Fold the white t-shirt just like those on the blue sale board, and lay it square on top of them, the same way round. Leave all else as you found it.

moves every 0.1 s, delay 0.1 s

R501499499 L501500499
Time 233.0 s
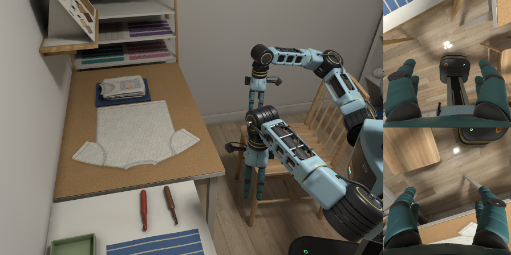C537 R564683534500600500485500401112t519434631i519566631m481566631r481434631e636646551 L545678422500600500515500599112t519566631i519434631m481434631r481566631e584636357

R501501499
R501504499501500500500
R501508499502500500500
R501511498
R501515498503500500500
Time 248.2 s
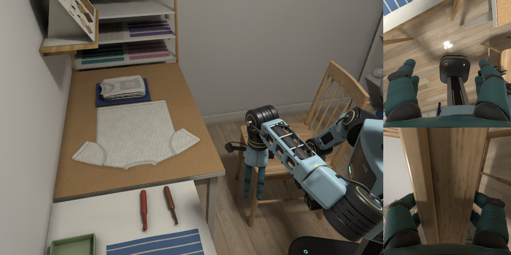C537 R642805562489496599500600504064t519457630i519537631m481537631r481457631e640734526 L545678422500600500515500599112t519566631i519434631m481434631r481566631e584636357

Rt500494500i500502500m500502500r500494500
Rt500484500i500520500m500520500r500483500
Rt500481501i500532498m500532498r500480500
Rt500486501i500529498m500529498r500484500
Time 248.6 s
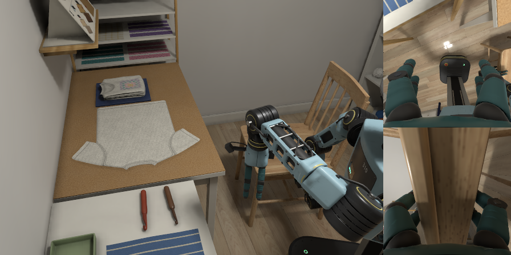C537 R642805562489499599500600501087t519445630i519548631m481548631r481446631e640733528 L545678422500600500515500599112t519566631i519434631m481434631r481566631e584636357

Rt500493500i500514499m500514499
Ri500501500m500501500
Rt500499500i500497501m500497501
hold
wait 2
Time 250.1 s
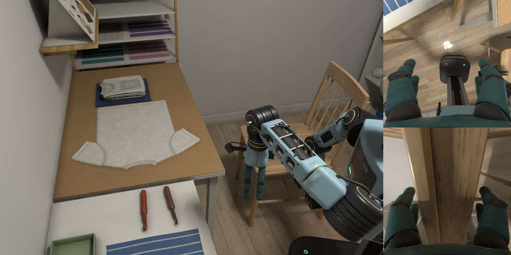C537 R642805561489500599500600500112t519434631i519567631m481567631r481433631e640733528 L545678422500600500515500599112t519566631i519434631m481434631r481566631e584636357

R502500470e482507479
R503500464t500501501i500497501m500497501r500502501e474508470
R504499465499500500500t500501500i500498500m500498500r500502500e473506470
R505499468498500500500t500505500i500494500m500494500r500505500e478504475
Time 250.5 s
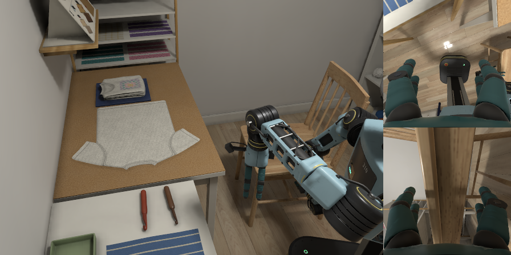C537 R643805552489500599500600500112t519434631i519566631m481566631r481434631e636734523 L545678422500600500515500599112t519566631i519434631m481434631r481566631e584636357

R508499473495500499500e484500486
R509501477491501499500t500504500i500495500m500495500r500504500e492498498
R511503480488501499500t500504500i500495500m500495500r500504500e499497507
R512505481487501499500t500510500i500495500m500495500r500510500e504497511
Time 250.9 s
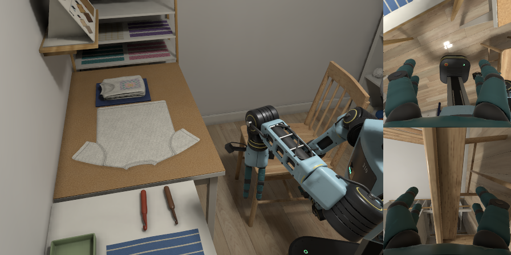C537 R645806543489507599501600493104t519440631i519560631m481560631r481439631e631735518 L545678422500600500515500599112t519566631i519434631m481434631r481566631e584636357

R513507483487500499500t500504500i500495500m500495500r500504500e506498510
R514509484487500499500t500508500i500490500m500490500r500508500e508498510
R515511486486500499500t500502500i500494501m500494501r500504501e511499511
R516512488486500499500t500511500i500483501m500483501r500517501e513499512
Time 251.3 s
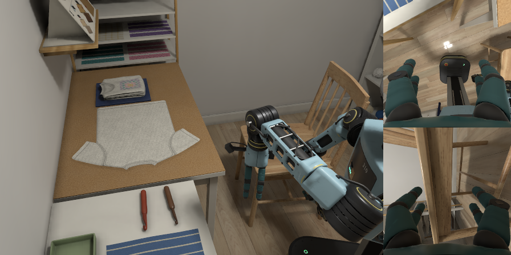C537 R650808538490521597502598479088t519448632i519552631m481552631r481447632e632734521 L545678422500600500515500599112t519566631i519434631m481434631r481566631e584636357

R515511491488500499500t500504500i500496500m500496500r500503500e514498511
R513510494490500499500t500504499i500498499m500498499r500501498e512498510
R511507496492500499500t500503500i500500499m500500499r500500499e511498508
R507505498e508499507
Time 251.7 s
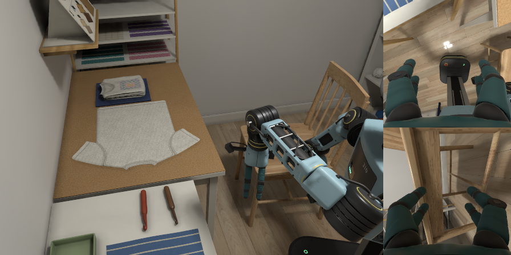C537 R654812535490534594504594467075t519454631i519545631m481545631r481453631e636734524 L545678422500600500515500599112t519566631i519434631m481434631r481566631e584636357

R504503499t500503500i500496500m500496500r500504500
R502502500498500500500t500508500i500488500m500488500r500512500
Rt500502500i500496500m500496500r500503500
R501500500t500498500i500502500m500502500r500499500
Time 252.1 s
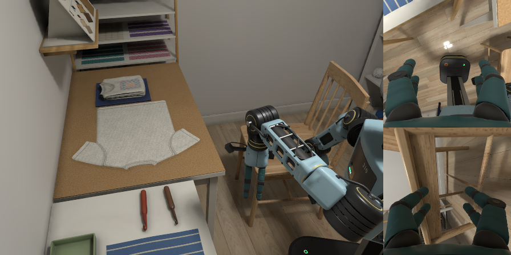C537 R655813535490537592504593463062t519460631i519538631m481538631r481460631e638734526 L545678422500600500515500599112t519566631i519434631m481434631r481566631e584636357

Rm500506500
hold
hold
R500501500
R500503500e501504499 Le500502501
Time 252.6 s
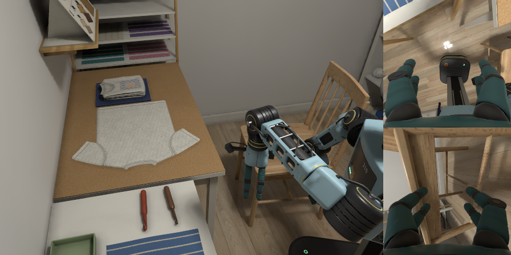C537 R655813535490538592504593463069t519457631i519542631m481543631r481457631e638734526 L545678422500600500515500599112t519566631i519434631m481434631r481566631e584636357

R500507500e501507499 L501499499e501505502
R501510499e500511500 Le502508503
R501514499e500515500 Le502511505
R501517499e500518500 L501499500e502513506
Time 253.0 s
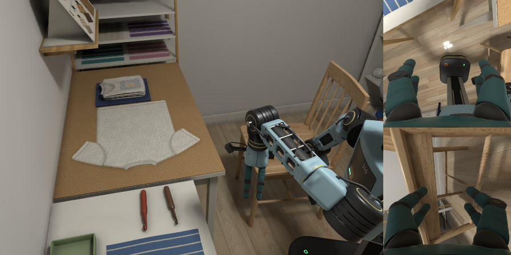C537 R655815535490537592504593463069t519457631i519542631m481543631r481457631e638735526 L545678422500600500515500599112t519566631i519434631m481434631r481566631e584637358

R500520500e500521500 Le503515507
R500523500e500523500 L501499500e503517508
R500525500e500526500 Le504518509
R500527500e500528500 Le504519510
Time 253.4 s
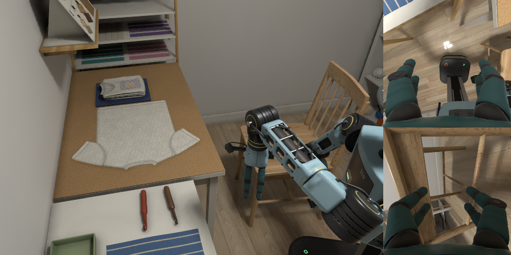C537 R655821534490537592504593463069t519457631i519542631m481543631r481457631e638741526 L545678422500600500515500599112t519566631i519434631m481434631r481566631e585641359

R500528500e500529500 Le504520511
R500529500e500529499 Le504521512
R500530500e500529499 Le504521513
R501530500e500530499 Le504521514
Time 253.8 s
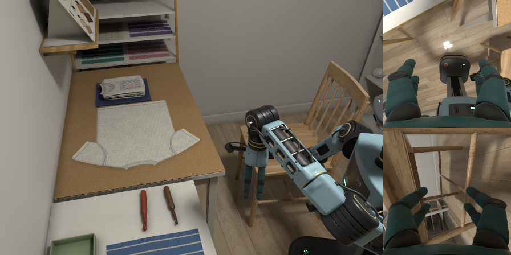C537 R655830535490537592504593463069t519457631i519542631m481543631r481457631e638750526 L545678422500600500515500599112t519566631i519434631m481434631r481566631e586647362

R501530500e500530499 Le504522515
R500528500e500529500 Le504522516
R500527500e500528501 Le505521517
R500525500e499527502 Le507519518
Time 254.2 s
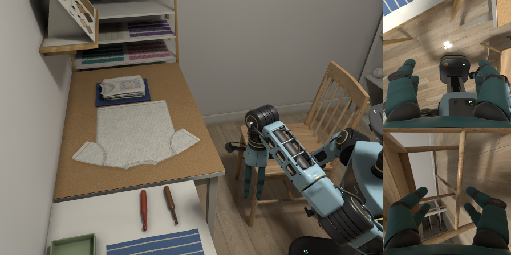C537 R656839535490537592504593463069t519457631i519542631m481543631r481457631e638759525 L545678422500600500515500599112t519566631i519434631m481434631r481566631e588654367

R500523500e499525501 L501501499e510514518
R500520500e500521501 Le512509517
R500516500e500517500 Le513505516
R501513500e500514500 Le512503513
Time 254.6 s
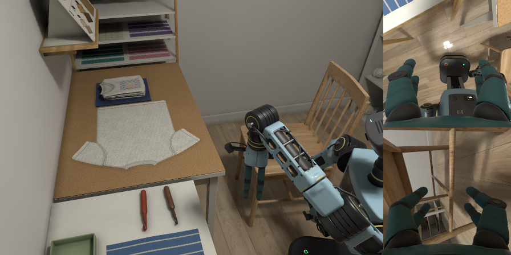C537 R655847535490537592504593463069t519457631i519542631m481543631r481457631e638767526 L545678422501600500515500599112t519566631i519434631m481434631r481566631e590659372

R501510500e500510499 L501500500
Re500507499
hold
R500501499
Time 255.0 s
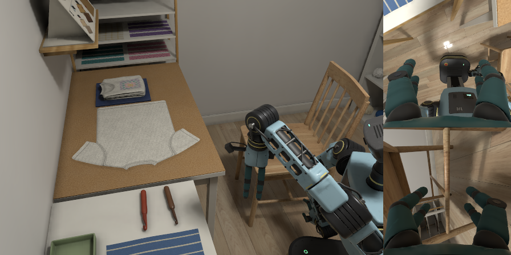C537 R655850535490537592504593463069t519457631i519542631m481543631r481457631e638771526 L545678422500600500515500599112t519566631i519434631m481434631r481566631e593660376

L501500499
hold
hold
R500501502
R499502505i500499500m500499500r500501500e505499504
